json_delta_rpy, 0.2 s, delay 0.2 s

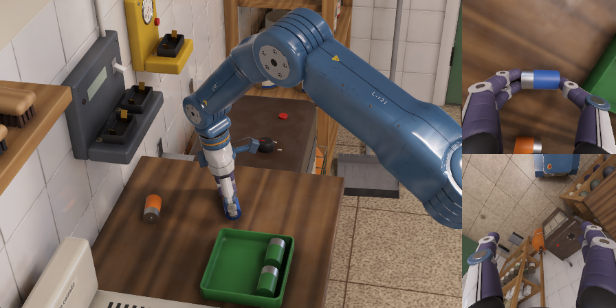R 547 -225 403, 0 0 -100, 0 100 0, 126, tips 0 -75 146, 12 74 147, -12 74 147. L 589 320 29, -10 -11 -99, -91 40 5, 55, tips 0 37 145, 12 -35 146, -12 -35 146. Camera -434 913 1009, 70 -41 -59, -53 -85 -4

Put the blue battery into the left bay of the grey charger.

{"left": {"position": {"x": 1.2, "y": 4.0, "z": 33.1}, "rotation": {"roll": 1.8, "pitch": -1.5, "yaw": -1.2}, "grip": 0.32}}
